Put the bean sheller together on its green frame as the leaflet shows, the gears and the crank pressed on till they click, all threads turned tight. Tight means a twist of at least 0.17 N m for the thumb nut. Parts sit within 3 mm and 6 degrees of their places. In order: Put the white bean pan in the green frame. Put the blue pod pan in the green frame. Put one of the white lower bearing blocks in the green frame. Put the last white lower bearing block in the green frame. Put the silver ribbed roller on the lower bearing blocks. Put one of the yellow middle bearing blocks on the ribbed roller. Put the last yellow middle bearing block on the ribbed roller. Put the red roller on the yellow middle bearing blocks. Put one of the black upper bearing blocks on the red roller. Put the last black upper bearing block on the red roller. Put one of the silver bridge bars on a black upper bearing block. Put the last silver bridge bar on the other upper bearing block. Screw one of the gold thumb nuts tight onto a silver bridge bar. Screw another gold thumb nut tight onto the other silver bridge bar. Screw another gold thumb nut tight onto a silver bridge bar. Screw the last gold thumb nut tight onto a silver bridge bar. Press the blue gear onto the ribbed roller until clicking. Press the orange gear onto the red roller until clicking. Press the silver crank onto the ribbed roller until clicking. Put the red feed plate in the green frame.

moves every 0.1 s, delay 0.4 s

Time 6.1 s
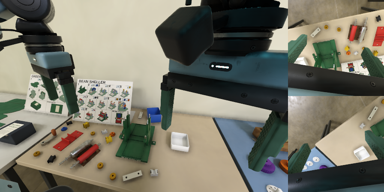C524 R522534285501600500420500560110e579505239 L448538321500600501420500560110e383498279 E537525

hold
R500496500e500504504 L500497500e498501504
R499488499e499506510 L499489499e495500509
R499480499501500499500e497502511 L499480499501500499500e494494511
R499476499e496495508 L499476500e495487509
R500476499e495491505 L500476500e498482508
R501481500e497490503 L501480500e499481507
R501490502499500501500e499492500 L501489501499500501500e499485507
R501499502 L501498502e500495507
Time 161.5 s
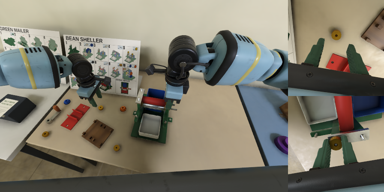C550 R524596320500600500538500592022e599547301 L441622342501600501480501402046e392539288 E497550

R499500500500556500500e498498501
R499500500500556500500
R500500500500556500500
R500500500500556500500
R500500500500556500500
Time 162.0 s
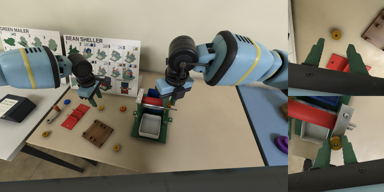C550 R524596320500600500600500502022e599546301 L441622341501600501480501402046e392539288 E497550

R500500500500556500500e499498500
R500500500500556500500
R500500500500552500500
R500500500500533500500
hold
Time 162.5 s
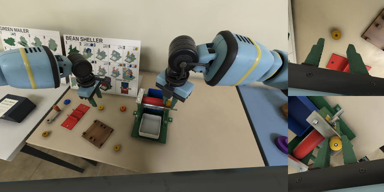C550 R524596320500600501551500414022e599546301 L441622342501600501480501402046e392539288 E497550

hold
R500500500500500500500
R500500500500500500510
hold
hold
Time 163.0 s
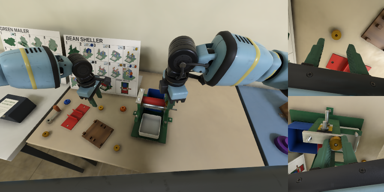C550 R524596320500600501514500401022e599547301 L441622342501600501480501402046e392539288 E497550

hold
R500500500500496500500
R500500500500476500500
R500500500500455500500
R500500500500446500500e501497500
R500500500500444500500
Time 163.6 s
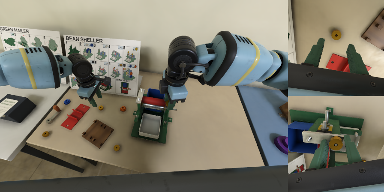C550 R524596320500600501516500401032e599547301 L441622342501600501480501402046e392539288 E497550

R500500500500444500500
R500500500500444500500
R500500500500443500500
R500500500500443500500
R500500500500444500500e500497500
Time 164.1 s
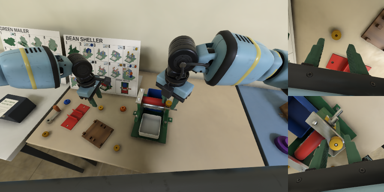C550 R524596320500600500590500457032e599546301 L441622342501600501480501402046e392539288 E497550

R500500500500444500500
R500500500500444500500
R500500500500443500500
R500500500500443500500
R500500500500444500500
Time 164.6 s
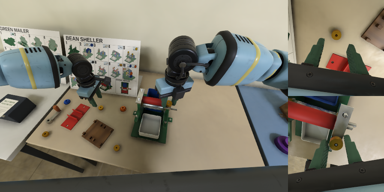C550 R524596320500600500587500549032e599546301 L441622342501600501480501402046e392539288 E497550

R500500500500444500500
R500500500500443500500e500497500
R500500500500443500500
R500500500500443500500
R500500500499444500500
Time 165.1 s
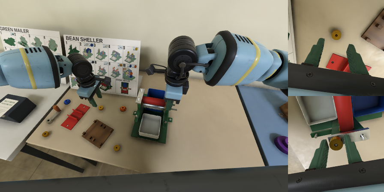C550 R524596320500600501499499600032e599546301 L441622342501600501480501402046e392539288 E497550

R500500500499444500500
R500500500500445500500
R500500500500455500500
R500500500500467500468
R500500500500482500500e500496500
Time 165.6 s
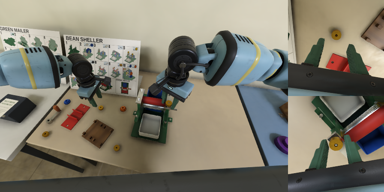C550 R524596320500600500412500547032e599546301 L441622342501600501480501402046e392539288 E497550

hold
hold
R500500500500504500500
R500500500500524500500
R499500500500545500500
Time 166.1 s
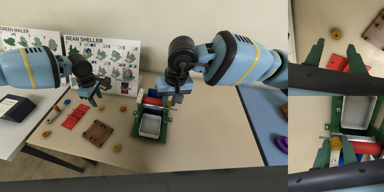C550 R524596320500600500401500486022e599546301 L441622342501600501480501402046e392539288 E497550

R500500500500554500500
R500500500500556500500
R500500500500557500500e500498500
R500500500500557500500
R500500500500556500500
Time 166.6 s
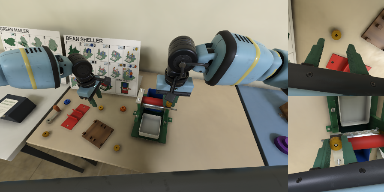C550 R524596320500600500405500531022e599546301 L441622342501600501480501402046e392539288 E497550

R500500500500556500500
R500500500500557500500e501498500
R500500500500557499500
R500500500500557499500
R500500500500557500500
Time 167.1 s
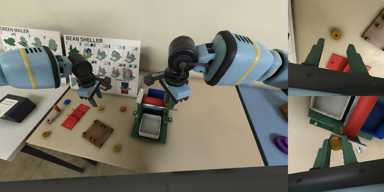C550 R524596320500600500492500600022e599547301 L441622342501600501480501402046e392539288 E497550

R500500500500556500500
R500500500500556500500e500498500
R500500499500557500500
R500500499500557500500
R500500499500557500500
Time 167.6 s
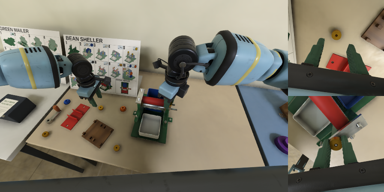C550 R524596320500600500578500563022e599546301 L441622341501600501480501402046e392539288 E497550

R500500499500556500500
R499500499500556500500e500498500
R499500499500557500500
R499500499500557500500
R499500500500553500500
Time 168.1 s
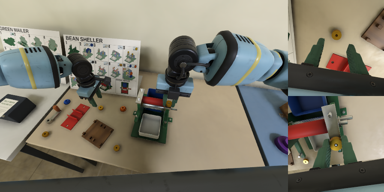C550 R524596320500600500593500462022e599547300 L441622341501600501480501402046e392539287 E497550

R499500500500533500500
hold
R499500500500502500500
hold
hold
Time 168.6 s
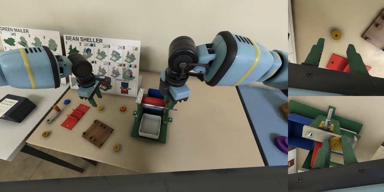C550 R524596320500600501518501402022e599547301 L441622342501600501480501402046e392539288 E497550

R499500500500499500510
hold
hold
hold
R501500500500496500500
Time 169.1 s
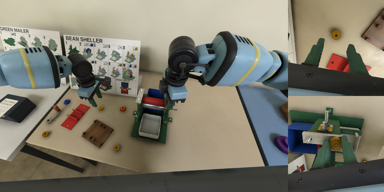C550 R524596320500600501513501401022e599547301 L441622342501600501480501402046e392539288 E497550

R500500500500476500500
R500500500500455500500e500496500
R500500500500446500500
R500499500500444500500
R500500500500443500500
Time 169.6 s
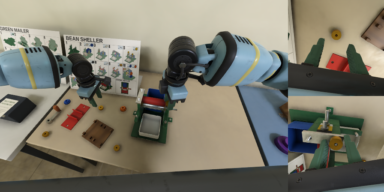C550 R524596320500600501521500402032e599547301 L441622342501600501480501402046e392539288 E497550

R500500500500443500500
R500500500500444500500
R500500500500444500500
R500500500500444500500e500497500
R500500500500444500500
